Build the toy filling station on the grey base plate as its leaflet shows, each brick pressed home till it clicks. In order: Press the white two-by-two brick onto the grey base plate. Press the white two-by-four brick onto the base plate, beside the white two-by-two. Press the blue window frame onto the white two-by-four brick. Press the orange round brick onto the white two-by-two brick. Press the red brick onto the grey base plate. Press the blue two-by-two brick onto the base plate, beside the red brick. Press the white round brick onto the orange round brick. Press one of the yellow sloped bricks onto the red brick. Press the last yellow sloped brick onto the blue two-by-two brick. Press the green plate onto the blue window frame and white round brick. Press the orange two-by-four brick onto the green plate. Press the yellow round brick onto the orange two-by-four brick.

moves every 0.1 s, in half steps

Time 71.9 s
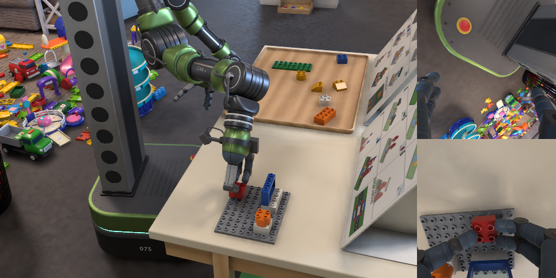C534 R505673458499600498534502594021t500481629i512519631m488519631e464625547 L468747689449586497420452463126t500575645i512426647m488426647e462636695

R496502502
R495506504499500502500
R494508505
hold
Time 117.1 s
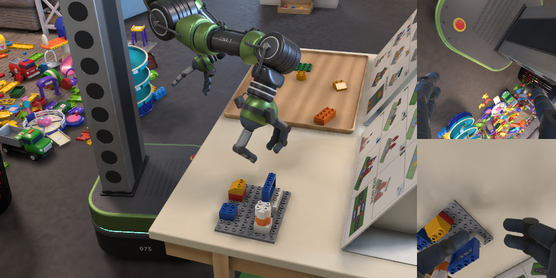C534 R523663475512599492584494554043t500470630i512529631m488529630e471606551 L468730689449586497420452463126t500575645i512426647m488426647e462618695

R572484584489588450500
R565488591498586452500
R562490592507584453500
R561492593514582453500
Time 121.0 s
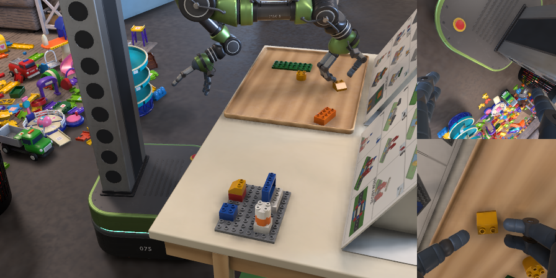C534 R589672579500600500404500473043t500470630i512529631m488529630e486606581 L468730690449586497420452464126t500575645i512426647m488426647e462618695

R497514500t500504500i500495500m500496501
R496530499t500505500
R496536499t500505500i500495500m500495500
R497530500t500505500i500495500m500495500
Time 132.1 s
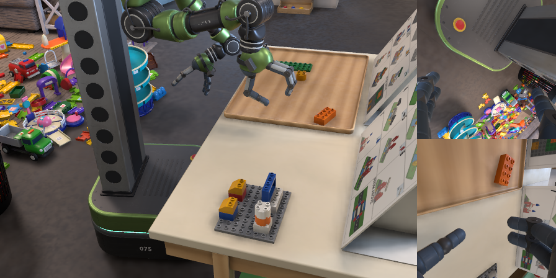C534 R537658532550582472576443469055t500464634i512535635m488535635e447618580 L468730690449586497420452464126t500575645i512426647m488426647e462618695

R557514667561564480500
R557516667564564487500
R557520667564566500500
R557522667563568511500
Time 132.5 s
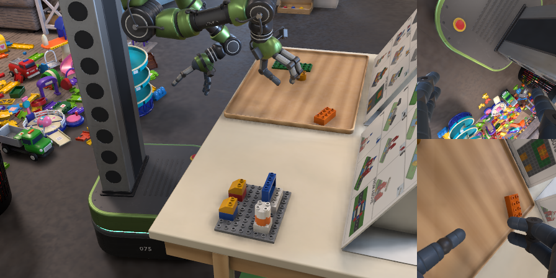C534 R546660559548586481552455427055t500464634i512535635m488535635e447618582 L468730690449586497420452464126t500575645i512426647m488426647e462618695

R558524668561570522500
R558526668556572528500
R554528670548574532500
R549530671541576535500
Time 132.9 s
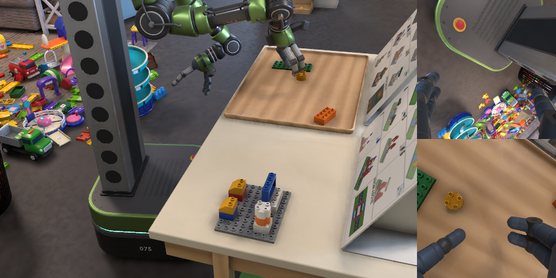C534 R555665587529595493520487403055t500464634i512535635m488535635e457617583 L468730690449586497420452464126t500575645i512426647m488426647e462618695

R528532666530578544500
R508532656520576547500
R504526631513564537500
R509518600508550520500
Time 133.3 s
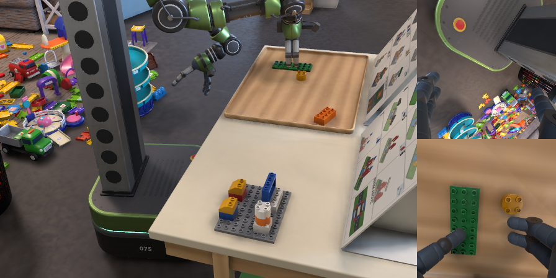C534 R558671612503600499480499402055t500464634i512535635m488535635e466614587 L468730690449586497420452464126t500575645i512426647m488426647e462618695

R509512559505530506500
R507510527502516501500
R501508508501506498500
hold
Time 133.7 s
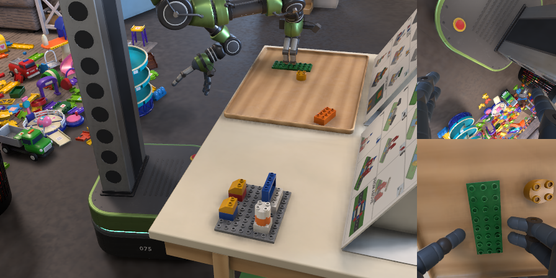C534 R559673620499600500466500406055t500464634i512535635m488535635e468614590 L468730690449586497420452464126t500575645i512426647m488426647e462618695

hold
hold
R498500499
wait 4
R498500499
R498500496
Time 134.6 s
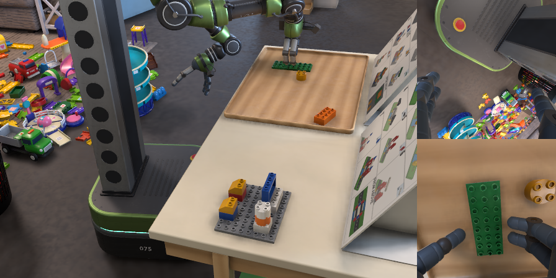C534 R559673620500600500466500406055t500464634i512535635m488535635e468614589 L468730690449586497420452464126t500575645i512426647m488426647e462618695

hold
hold
hold
hold
R499514502
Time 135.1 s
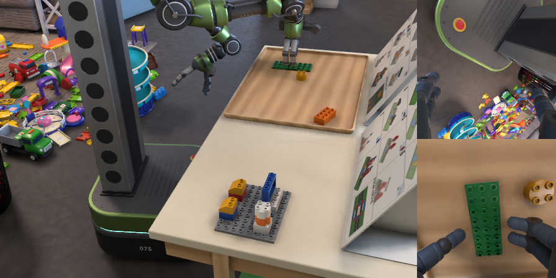C534 R559673619500600500466500406055t500464634i512535635m488535635e467614589 L468730690449586497420452464126t500575645i512426647m488426647e462618695

R498528503
R496530502
R497524500
R497514500
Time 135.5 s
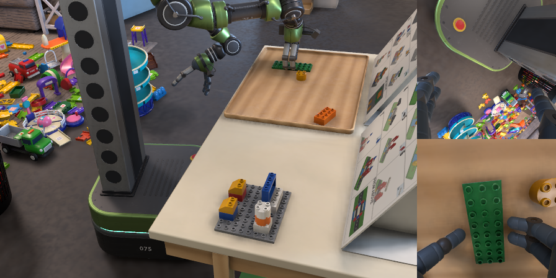C534 R559678620500600500466500406055t500464634i512535635m488535635e468614589 L468730690449586497420452464126t500575645i512426647m488426647e462618695

hold
hold
hold
hold
R498500499t500505495i500495495m500495495
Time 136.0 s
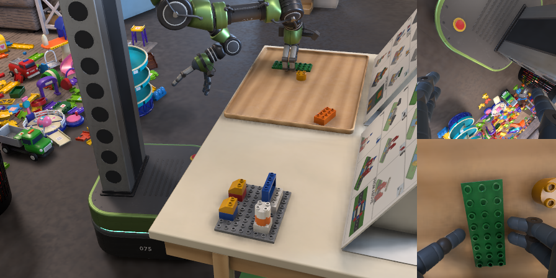C534 R559679620500600500466500406055t500464634i512535635m488535635e468614589 L468730690449586497420452464126t500575645i512426647m488426647e462618695

hold
R498502499
Rt500504499i500496499m500497499
Rt500505500i500495500m500495500
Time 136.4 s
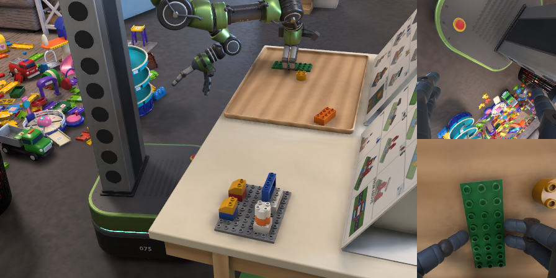C534 R559679620500600500466500406043t500470629i512529630m488530631e468614589 L468730690449586497420452464126t500575645i512426647m488426647e462618695

Rm500495500
Rt500505500i500495500m500495500
Rt500505500i500501500m500499500
Rt500505500i500501500
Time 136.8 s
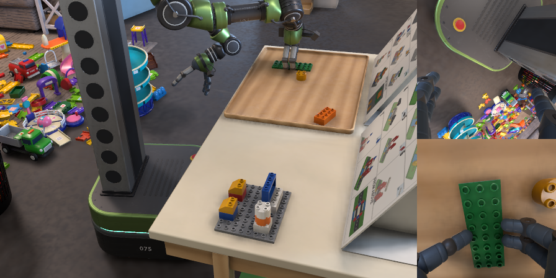C534 R559679620500600500466500406036t500474630i512527631m488527631e468614589 L468730690449586497420452464126t500575645i512426647m488426647e462618695

Rt500501499i500499499m500498499
Rt500502499i500496499m500495499
R498502499t500504498i500493498m500493498
Rt500505498
hold
R498488496t500508496i500492497m500492497
R495468489500502500500t500509496
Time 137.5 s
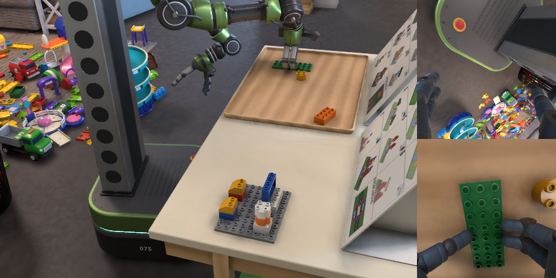C534 R559679619500600500466500406036t500474629i512526631m488526631e468614589 L468730690449586497420452464126t500575645i512426647m488426647e462618695

R490450463500510500500
R481444424500520500500
R472450388500530500500
R467464362499536502500
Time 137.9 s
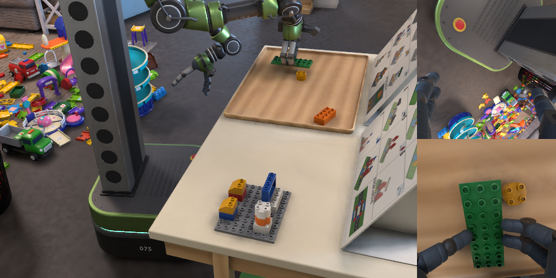C534 R557671610500600500458500409036t500474629i512526631m488526631e463616587 L468730690449586497420452464126t500575645i512426647m488426647e462618695

R463476350499538502500
R462484344499540502500
R461486343499542502500
R462486341497542500500
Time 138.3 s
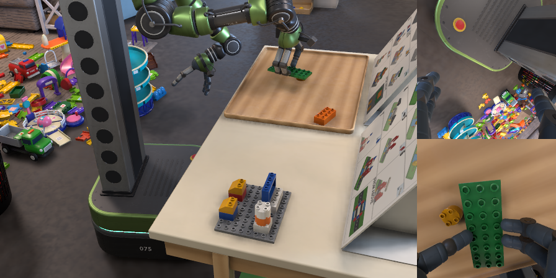C534 R551667584500600501439500421035t500474629i512526631m488526631e455617582 L468730690449586497420452464126t500575645i512426647m488426647e462618695

R462486341497542500500
R462486341497542500500
R461486343497542500500
R461486343497540500500
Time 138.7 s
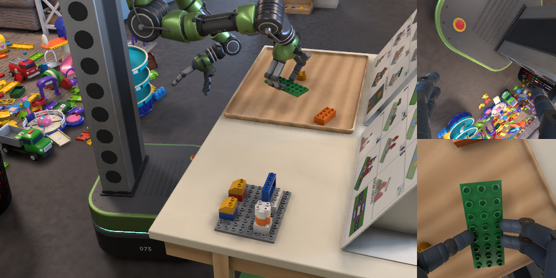C534 R545665558500600500422500438032t500476628i512525630m488524630e451618579 L468730690449586497420452464126t500575645i512426647m488426647e462618695

R462486341497540500500
R462486341499540502500
R462486341499542502500
R462486341499542502500
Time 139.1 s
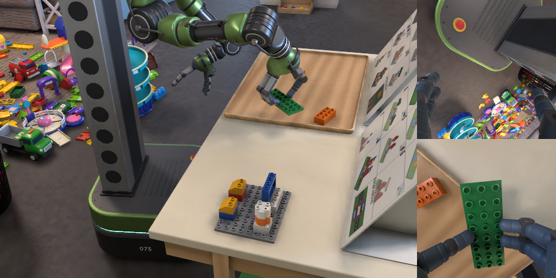C534 R539663532499600500409499458032t500476628i512525630m488524630e453617574 L468730690449586497420452464126t500575645i512426647m488426647e462618695

R461486343497542500500
R461486343497542500500
R461488343497542500500
R462488341499542502500
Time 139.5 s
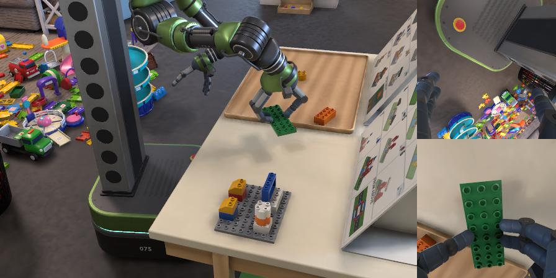C534 R533661506499600500402499481032t500476628i512525630m488524630e457615565 L468730689450586497420452463126t500575645i512426647m488426647e462618695

R462490341499540502500
R461490343499540502500
R462490344497540500500
R462492344497542500500
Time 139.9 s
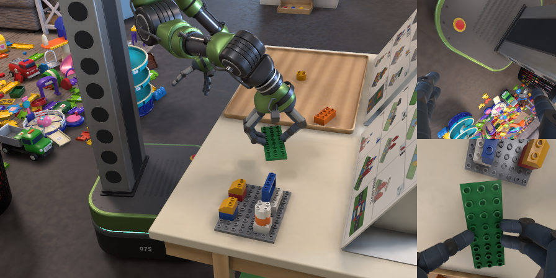C534 R527660480498600501400498504032t500476628i512525630m488524630e461609551 L468730689449586497420452463126t500575645i512426647m488426647e462618695

R461494346497542500500
R462496349497540500500
R466496367498536499500
R473496394498528499500
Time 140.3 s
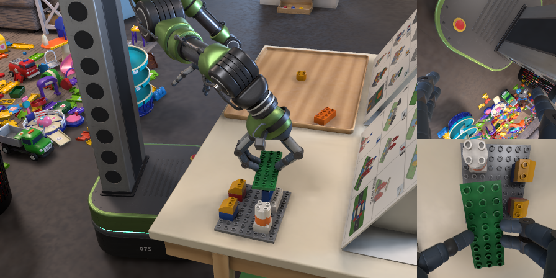C534 R521660455498600501404498527032t500476628i512525630m488524630e464600535 L468730689450586497420452463126t500575645i512426647m488426647e462618695

R482500430497520500500
R490504463
R495506486
hold
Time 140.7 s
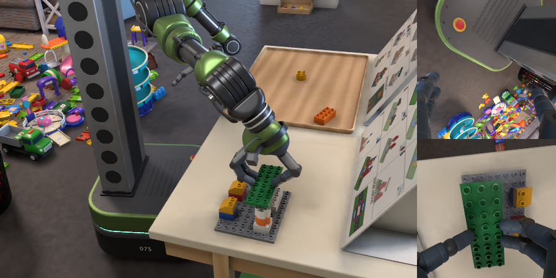C534 R519661445498600501406498535032t500476628i512525630m488524630e466595528 L468730689449586497420452463126t500575645i512426647m488426647e462618695

hold
hold
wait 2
R499498504
R501496506
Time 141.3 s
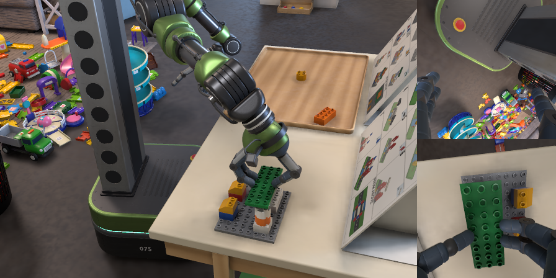C534 R519661445498600500406498535032t500476628i512525630m488524630e465595528 L468730689450586497420452463126t500575645i512426647m488426647e462618695

hold
R499496504
hold
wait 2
R499500502502500501500
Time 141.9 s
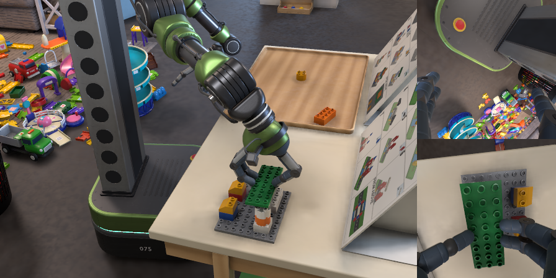C534 R519661446498600500406498535032t500476628i512525630m488524630e465595529 L468730689450586497420452463126t500575645i512426647m488426647e462618695

R500504500504500505500
R498504499
R500504500
hold
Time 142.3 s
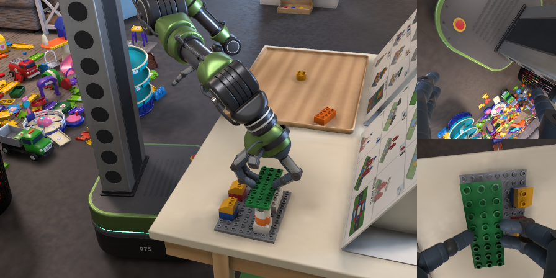C534 R519662445496600502406495535032t500476628i512525630m488524630e467594527 L468730689449586497420452463126t500575645i512426647m488426647e462618695

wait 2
R496498502
R496500502
R496504502
R498508503
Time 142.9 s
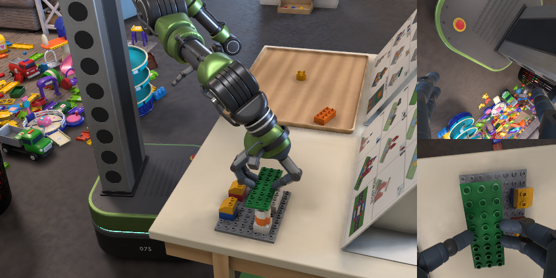C534 R519663445496600502406495535032t500476628i512525630m488524630e467593527 L468730689450586497420452463126t500575645i512426647m488426647e462618695

R496518505
R495528506
R494536508
R493544510
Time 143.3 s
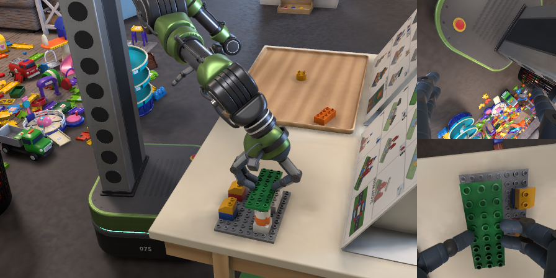C534 R519664445496600501406496535032t500476627i512525629m488525630e467593527 L468730690450586497420452464126t500575645i512426647m488426647e463618695

R493542510
R494534508
R495518506
R498502503
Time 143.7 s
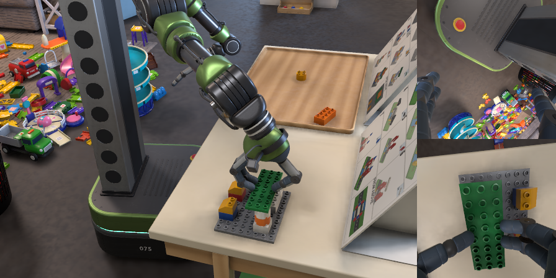C534 R519665445497600501406497535032t500476627i512525629m488525629e467593526 L468730690450586497420452464126t500575645i512426647m488426647e463618695

R498498503
R498496503500500503500
hold
hold
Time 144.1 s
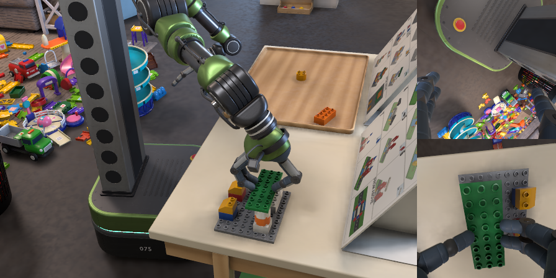C534 R519664445496600502406495535031t500476628i512525630m488525630e467594527 L468730689449586497420452463126t500575645i512426647m488426647e462618695

hold
R498496503t500506498i500495498m500495498
Rt500502499i500498499m500498499
R499494502t500499500i500501500m500501500
R499490502t500498500i500502500m500502500
R500464503500498500500t500496500i500504500m500504500
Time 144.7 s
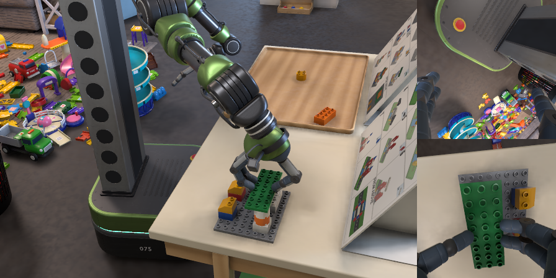C534 R519664445495600502406495535033t500475628i512525630m488525630e467594527 L468730689449586497420452463126t500575645i512426647m488426647e462618695

R500440510500490500500t500496500i500504500m500504500
R504440532500458500500t500496501m500504500
R509460556500422500500t500497501
R515482575500394500500
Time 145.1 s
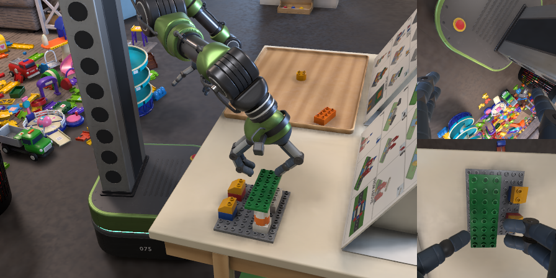C534 R519656449495600501402495517041t500471628i512529630m488529630e466595529 L468730689450586497420452463126t500575645i512426647m488426647e462618695

R521492580498382499500t500498501i500501501
R531492567484376495500
R541492552469374492500
R544490552455374490500
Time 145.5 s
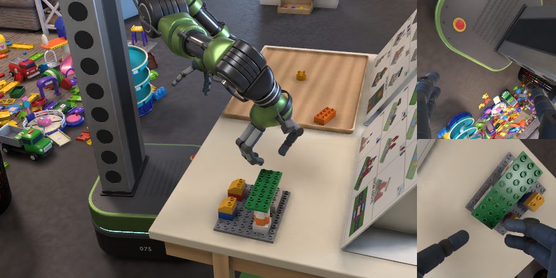C534 R524655460499599490413494451044t500469629i512530631m488530630e467598533 L468730689449586497420452463126t500575645i512426647m488426647e462618695

R541490559451376492500
R534492572450376498500
R531494577452378505500
R530498581453380510500
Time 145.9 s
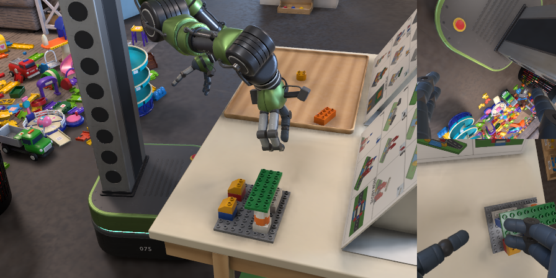C534 R531654470517593467465474410044t500469629i512530631m488530630e466604543 L468730689450586497420452463126t500575645i512426647m488426647e462618695

R533498581455382514500
R533502581456384520500
R534502579458386524500
R535506577461386526500
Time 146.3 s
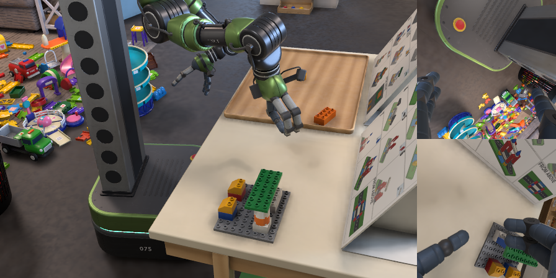C534 R537654482533586460529451418044t500469629i512530631m488530630e466609554 L468730689449586497420452463126t500575645i512426647m488426647e462618695

R536506576463386530500
R538508574467386533500
R539510573469386537500
R540512571472386539500
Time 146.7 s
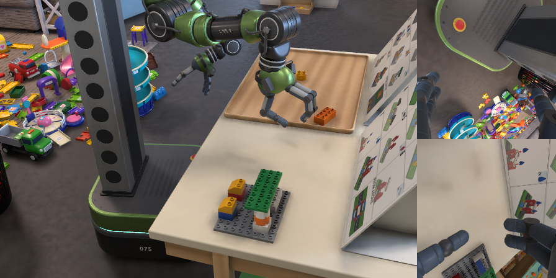C534 R543655495542585468578448465044t500469629i512530631m488530630e468611560 L468730689449586497420452464126t500575645i512426647m488426647e462618695

R541514569473386540500
R542516568477384542500
R542518565481386543500
R536516556488400541500
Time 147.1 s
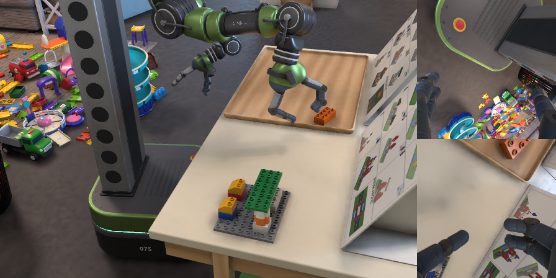C534 R550658506537591482590468528044t500469629i512530631m488530630e472610565 L468730689450586497420452464126t500575645i512426647m488426647e462618695

R529514546494416535500
R525512538498430530500
R520512534499436529500
R514512535500438527500
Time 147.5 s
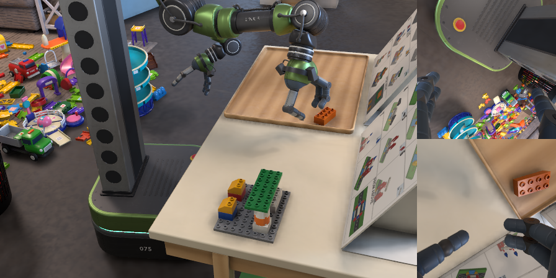C534 R555661513524597494573486567044t500469629i512530631m488530630e476609566 L468730689449586497420452464126t500575645i512426647m488426647e462618695

R507512537501438526500
R503514540504438525500
R502514541504436525500
R510516547504418522500
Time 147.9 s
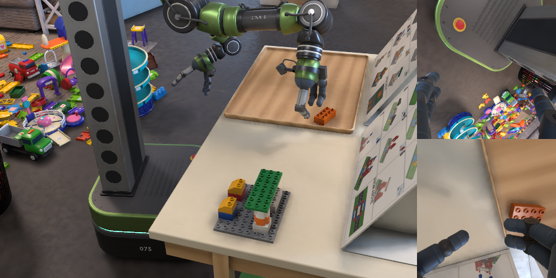C534 R556663519510599502547494588044t500469629i512530631m488530630e479608568 L468730690449586497420452464126t500575645i512426647m488426647e462618695

R518518553502398518500
R529520556501384513500
R539520555499378504500
R547518551500378500500
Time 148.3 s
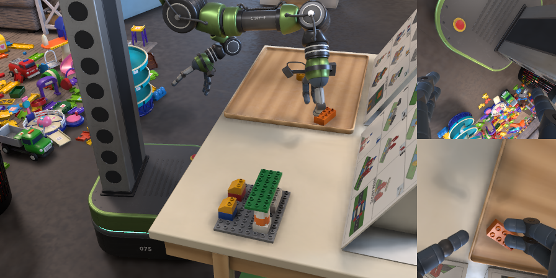C534 R560667528499600505488495599044t500469629i512530631m488530630e477609571 L468730690449586497420452464126t500575645i512426647m488426647e462618695

R548518547498382499500
R543516539500398497500
R535512530500418497500
R521510518500448497500
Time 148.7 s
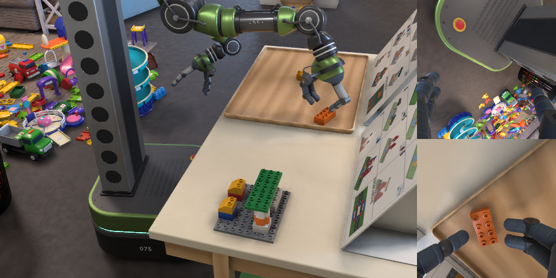C534 R567670535496600504433495574044t500469629i512530631m488530630e476610573 L468730690449586497420452464126t500575645i512426647m488426647e462618695

R511510508
hold
R499504502
hold
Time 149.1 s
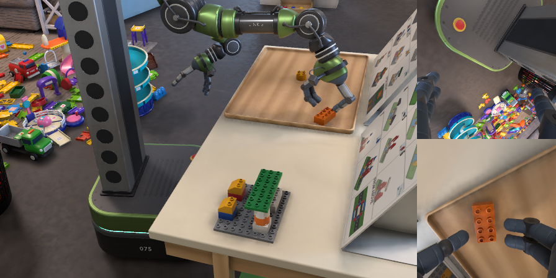C534 R569671536496600503425495566044t500469629i512530631m488530630e476610573 L468730690449586497420452464126t500575645i512426647m488426647e462618695

R497500500
hold
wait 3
R497500498
hold
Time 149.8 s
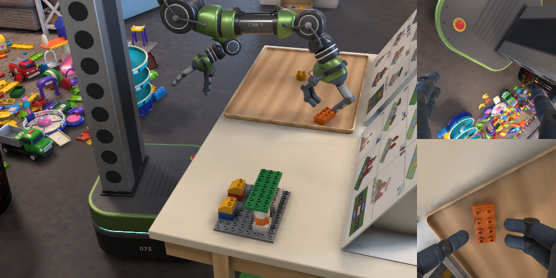C534 R569672536496600503425495566044t500469629i512530631m488530630e475610573 L468730690449586497420452464126t500575645i512426647m488426647e462618695

hold
hold
hold
R499510502498500496500t500505500i500495500m500495500
R500522503495500494500
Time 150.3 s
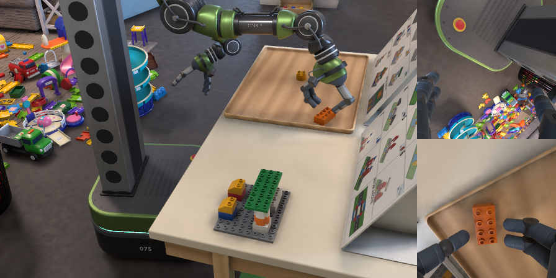C534 R569673536497600502425496566040t500471629i512528631m488528630e475610573 L468730690449586497420452464126t500575645i512426647m488426647e462618695

R500526503495500494500t500505500i500495500
R499522502t500505500i500495500m500495500
Rt500505500i500495500m500495500
R497506500498500499500t500505500i500495500
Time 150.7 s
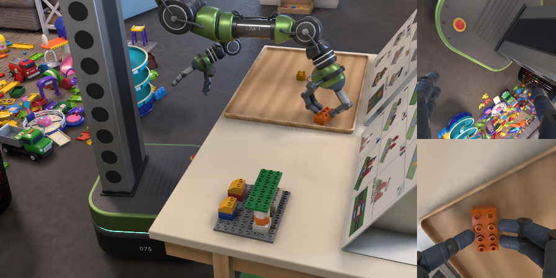C534 R569676536499600500425499567028t500477629i512522631m488522630e474611573 L468730690449586497420452464126t500575645i512426647m488426647e462618695

Rt500505500i500495500m500496500
Rt500505500i500495500m500496501
Rt500499500i500500499m500496501
Rt500501499i500499499m500499500
Rt500503498i500498498m500499498
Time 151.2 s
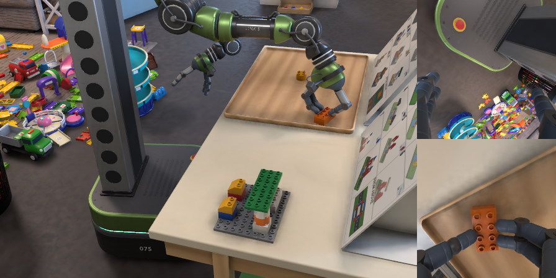C534 R569676536500600500425500566023t500480629i512520630m488519631e474611574 L468730690450586497420452464126t500575645i512426647m488426647e462618695

Ri500497499m500499498
Rm500498499
Rt500503499
Ri500496499m500497499
Rt500504499
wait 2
R499468502t500506497i500494498m500495498
